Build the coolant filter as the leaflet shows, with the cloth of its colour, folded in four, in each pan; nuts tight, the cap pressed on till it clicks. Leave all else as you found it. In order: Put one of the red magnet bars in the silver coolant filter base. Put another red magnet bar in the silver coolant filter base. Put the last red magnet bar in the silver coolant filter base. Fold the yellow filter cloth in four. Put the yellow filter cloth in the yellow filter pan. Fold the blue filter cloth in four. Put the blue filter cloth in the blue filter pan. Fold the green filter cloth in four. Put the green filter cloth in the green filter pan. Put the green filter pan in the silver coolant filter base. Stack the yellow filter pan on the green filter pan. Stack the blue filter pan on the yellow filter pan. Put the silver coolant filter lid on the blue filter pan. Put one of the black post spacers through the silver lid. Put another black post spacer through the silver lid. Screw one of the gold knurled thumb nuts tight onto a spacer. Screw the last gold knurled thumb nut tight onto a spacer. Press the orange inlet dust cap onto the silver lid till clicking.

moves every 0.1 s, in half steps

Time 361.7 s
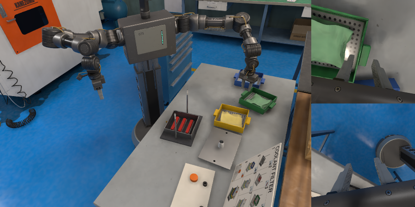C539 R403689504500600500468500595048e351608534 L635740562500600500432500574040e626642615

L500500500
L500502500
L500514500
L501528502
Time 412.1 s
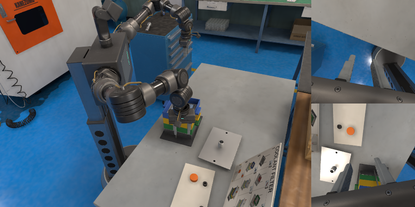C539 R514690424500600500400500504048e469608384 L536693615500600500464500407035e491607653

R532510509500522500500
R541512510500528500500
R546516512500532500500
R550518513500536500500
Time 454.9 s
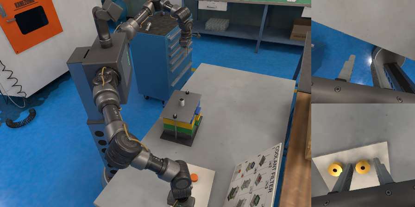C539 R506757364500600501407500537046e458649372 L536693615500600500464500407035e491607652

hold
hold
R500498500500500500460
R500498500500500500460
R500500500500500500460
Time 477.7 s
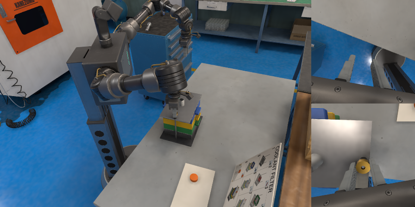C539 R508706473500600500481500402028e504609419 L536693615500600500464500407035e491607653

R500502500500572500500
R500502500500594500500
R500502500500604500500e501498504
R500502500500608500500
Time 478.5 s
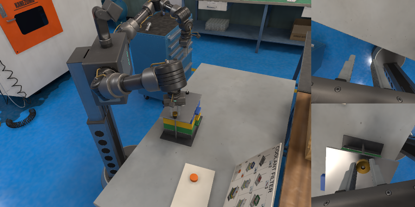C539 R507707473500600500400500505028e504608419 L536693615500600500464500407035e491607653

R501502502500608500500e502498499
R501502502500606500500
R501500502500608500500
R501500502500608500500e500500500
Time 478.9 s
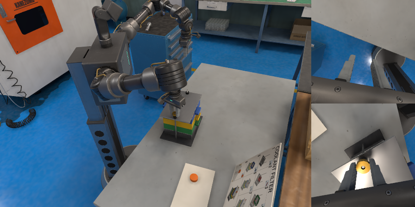C539 R507707473500600500425500566028e504608420 L536693615500600500464500407035e491607653

R501500502500608500500
R500500500500608500500e498494501
R500500500500606500500
R500500500500608500500
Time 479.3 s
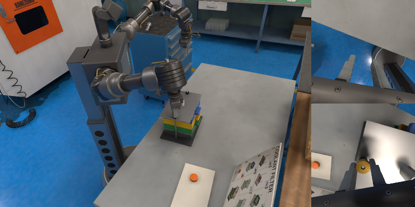C539 R507707473500600500502500600028e504607420 L536693615500600500464500407035e491607653

R500500500500608500500e498496501
R502500499500606500500
R502500499500606500500
R502500499500608500500e500498500
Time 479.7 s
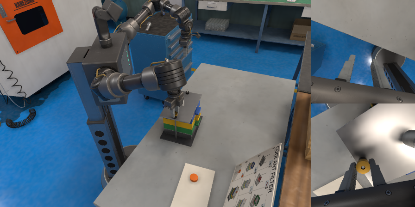C539 R507707473500600500563500577028e504607420 L536693615500600500464500407035e491607653

R502500499500608500500
R500500500499608498500
R500500500499606498500e499494504
R500500500500606500500
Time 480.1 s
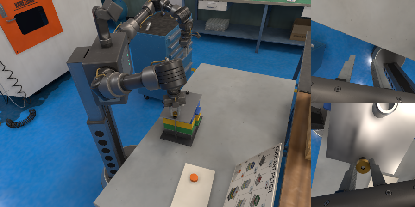C539 R507707473500600500600500502028e504607420 L536693615500600500464500407035e491607653

R500500500500608500500
R500500500500608500500e500496500
R500500500500608500500
R500500500500604500500
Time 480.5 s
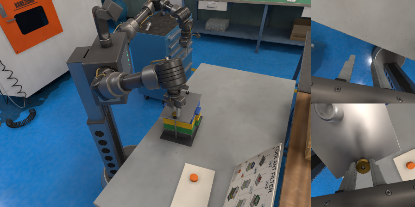C539 R508707473500600500573500432028e504606421 L536693615500600500464500407035e491607653

R500500500500586500500e498496501
R500500500500562500500
R500500500500534500500
hold
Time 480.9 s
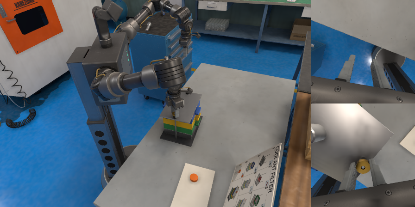C539 R508707473500600500542500409028e504606421 L536693615500600500464500407035e491607652

R500500500500502500500
hold
R500500500500500500513
hold
hold
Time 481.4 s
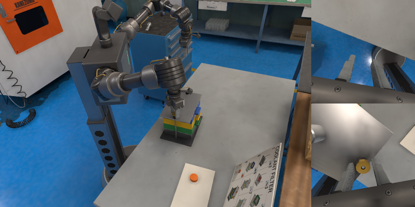C539 R508707473500600500542500409041e504606421 L536693615500600500464500407035e491607652

R500502500
hold
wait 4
R497500499
hold
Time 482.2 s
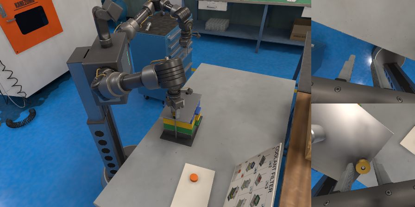C539 R508707473500600500542500409041e504606421 L536693615500600500464500407035e491607652

hold
hold
R500498500
R500498500500496500500
R500498500500480500500
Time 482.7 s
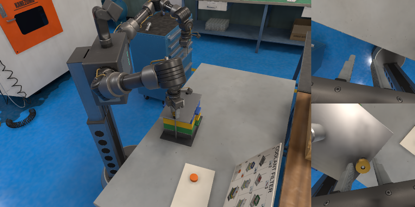C539 R507707473500600500543500410041e504606421 L536693615500600500464500407035e491607652

R498500501500456500500
R498500501500428500500
R500500500500406500500e500498500
R502498499500396500500
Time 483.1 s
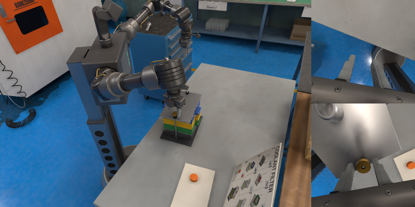C539 R507707473500600500579500439041e504606420 L536693615500600500464500407035e491607652

R500498500500392500500
R498500501500394500500e501502497
R500500500500392500500
R500500500500394500500
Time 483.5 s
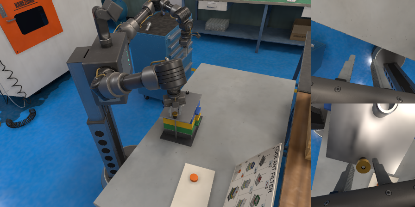C539 R507707473500600500599500511041e504607420 L536693615500600500464500407035e491607653

R500500500500394500500e499500498
R499500498500392500500
R500500500500392500500
R500500500500394500500e501502497
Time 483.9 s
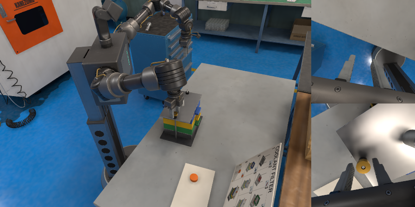C539 R507707473500600500556500583041e504607420 L536693615500600500464500407035e491607653

R500500500502394499500
R500500500502392499500e497498499
R498500501500394500500
R500500500500392500500
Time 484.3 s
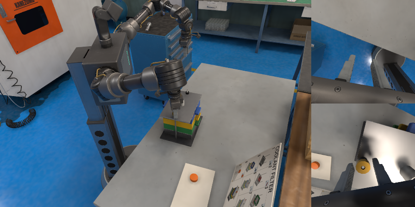C539 R507707473500600500483500599041e504607420 L536693615500600500464500407035e491607653

R500500500500394500500
R500500500500394500500e500500500
R499500498500392500500
R499500498500392500500
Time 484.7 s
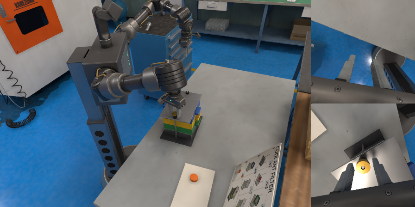C539 R507707473500600500419500559041e504608420 L536693615500600500464500407035e491607652

R500500500500394500500e501502497
R500500500500394500500
R500498500500394500500
R500500500500392500500e501500496
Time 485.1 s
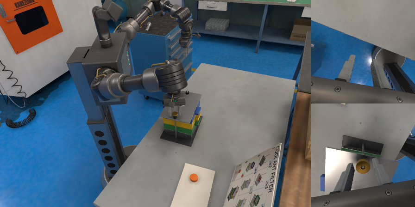C539 R507707473500600500401500487041e505609419 L536693615500600500464500407035e491607652

R500500500500394500500
R500500500500392500500
R498500501500392500500e499500498
R500500500500392500500
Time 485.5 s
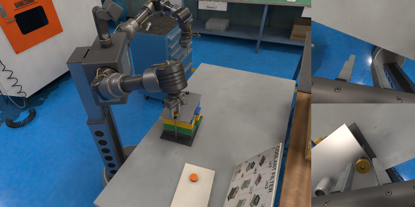C539 R507707473500600500431500427041e505609419 L536693615500600500464500407035e491607653

R500498500500398500500
R500500500500416500500e501500496
R500500500500438500500
R500500500500466500500
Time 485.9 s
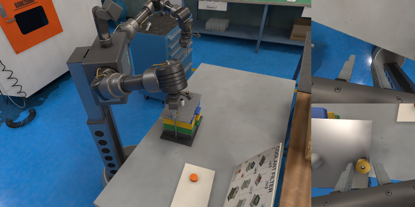C539 R507707473500600500489500401041e505609419 L536693615500600500464500407035e491607653

R500500500500488500500
hold
hold
R498500501500500500460
hold
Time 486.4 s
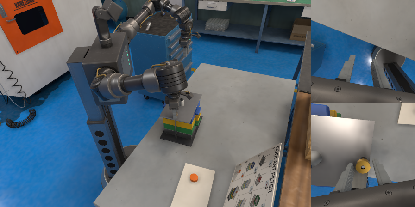C539 R507707473500600500491500400041e505610419 L536693615500600500464500407035e491607653

hold
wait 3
R500500500
R500502500500504500500
R500502500500522500500
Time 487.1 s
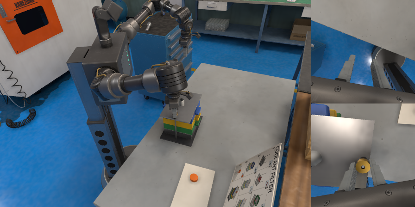C539 R507707473500600500491500400029e505610419 L536693615500600500464500407035e491607653

R500502500500544500500
R500502500500572500500e499494504
R500502500500596500500
R500502500500606500500
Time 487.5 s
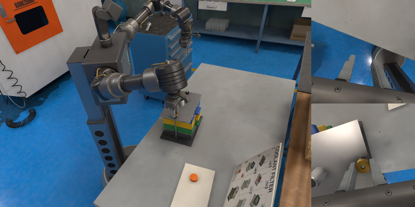C539 R507707473500600500446500416029e505609419 L536693615500600500464500407035e491607653

R499502498500608500500
R499502498500608500500e500498500
R499502498500608500500
R499502498500606500500
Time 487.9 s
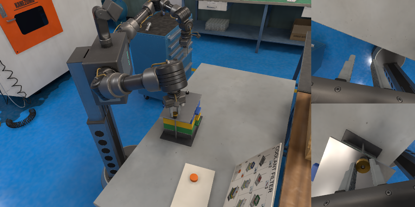C539 R507707473500600500403500476029e505609419 L536693615500600500464500407035e491607653

R499502498500604500500e498496501
R499500498500586500500
R499500498500562500500
R497500499500536500500
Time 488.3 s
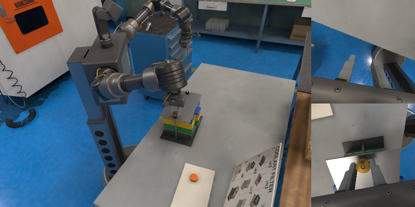C539 R508707473500600500407500537029e504608420 L536693615500600500464500407035e491607653

hold
hold
hold
R497500499500520500500
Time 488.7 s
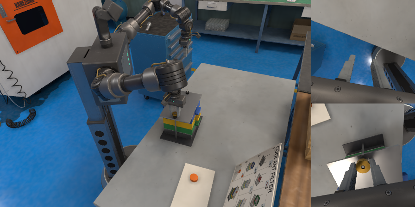C539 R508707473500600500410500543029e505608420 L536693615500600500464500407035e491607652

R497500499500544500500
R497500499500574500500e500496500
R497500499500594500500
R497500499500604500500
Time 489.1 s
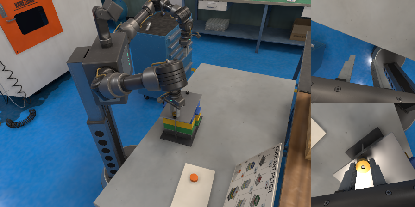C539 R508707473500600500439500580029e505608420 L536693615500600500464500407035e491607652

R497500499500606500500e498496501
R497500499500606500500
R497500499500608500500
R497500499500606500500e499496503
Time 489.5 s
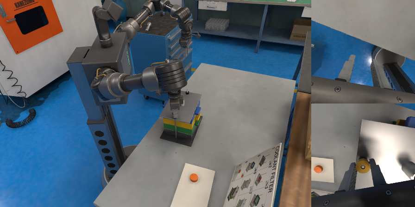C539 R508707473500600500512500599029e504608419 L536693615500600500464500407035e491607653

R498500501500602500500
R498500501500586500500
R498500501500564500500
R498500501500534500500
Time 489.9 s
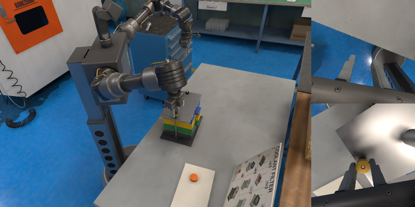C539 R508707473500600500567500574029e504608420 L536693615500600500464500407035e491607653

R498500501500512500500
hold
hold
R498500501500520500500
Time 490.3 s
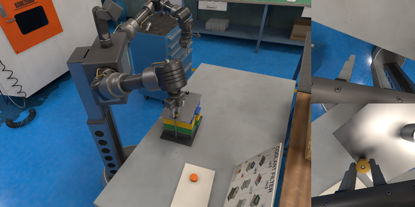C539 R508707473500600500571500570029e504608420 L536693615500600500464500407035e491607653

R498500501500546500500e499494504
R498500501500574500500
R498500501500594500500
R498500501500604500500
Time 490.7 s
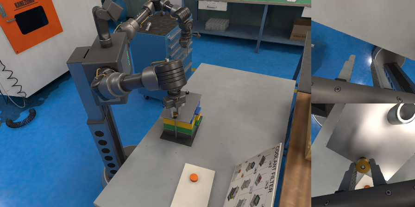C539 R508707473500600500595500530029e504607420 L536693615500600500464500407035e491607653

R498500501500608500500e499494504
R498500501500606500500
R498500501500608500500
R498500501500608500500
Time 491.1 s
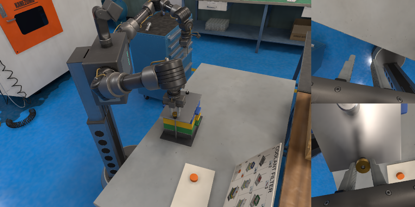C539 R507707473500600500589500455029e504607420 L536693615500600500464500407035e491607653

R500500500500604500500e499494504
R500500500500584500500
R500500500500562500500
R500500500500534500500
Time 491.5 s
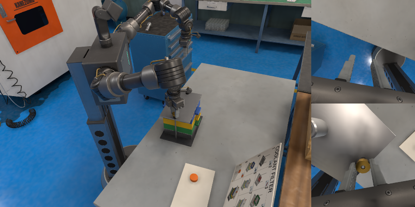C539 R507707473500600500547500412029e504606420 L536693615500600500464500407035e491607653

R500500500500512500500
hold
hold
R500500500500500500512
R500502500
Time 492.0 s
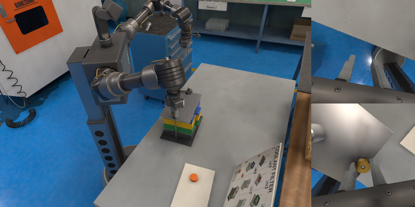C539 R507707473500600500542500409029e504606421 L536693615500600500464500407035e491607653

hold
hold
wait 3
R500498500
R500498500500496500500
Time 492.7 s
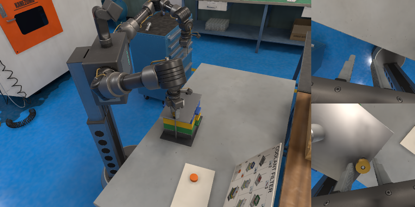C539 R507707473500600500542500409041e504606421 L536693615500600500464500407035e491607653

R500498500500480500500
R500498500500456500500
R500500500500428500500
R500500500500406500500e499498504
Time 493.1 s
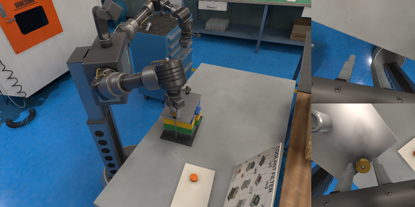C539 R507707473500600500567500426041e504607420 L536693615500600500464500407035e491607653

R500500500500396500500
R500498500500394500500
R498500501500392500500
R500500500500392500500e500500500
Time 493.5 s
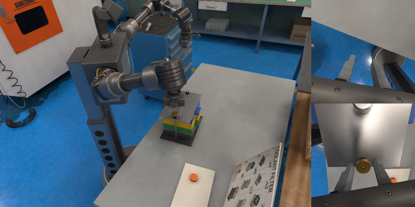C539 R507707473500600500598500482041e504607420 L536693615500600500464500407035e491607653

R499500498500392500500
R500500500500394500500
R498500501500392500500e502502499
R500500500500392500500
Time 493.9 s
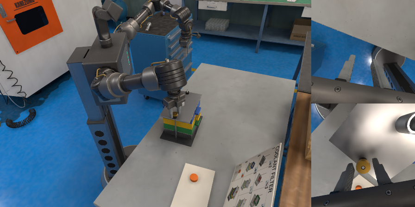C539 R507707473500600500577500564041e504607420 L536693615500600500464500407035e491607652

R500500500500394500500
R500500500500394500500e499500498
R499500498500394500500
R500500500500392500500
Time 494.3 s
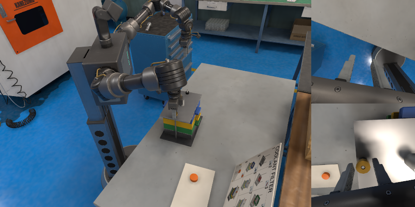C539 R507707473500600500512500599041e504608420 L536693615500600500464500407035e491607652

R498500501502392499500e499500498
R500500500502394499500
R500500500500394500500
R500500500500392500500
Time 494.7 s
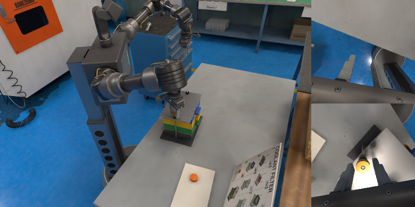C539 R507707473500600500447500585041e505608420 L536693615500600500464500407035e491607653

R500500500500394500500e500500500
R499500498500394500500
R500498500500394500500
R500498500500394500500e499500498
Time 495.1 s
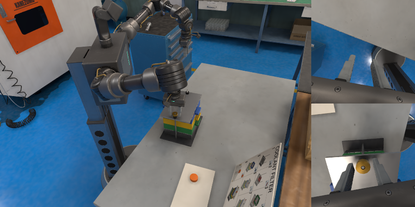C539 R507707473500600500401500515041e505609419 L536693615500600500464500407035e491607653

R500500500500392500500
R500500500500394500500
R500500500500394500500e501502497
R500500500500394500500
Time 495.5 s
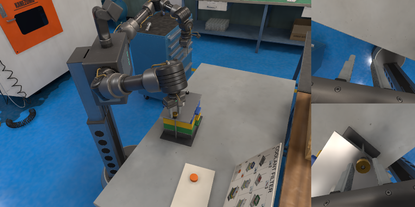C539 R507707473500600500418500442041e505609419 L536693615500600500464500407035e491607652

R498500501500392500500e500498500
R498500501500396500500
R500500500500414500500
R500500500500438500500
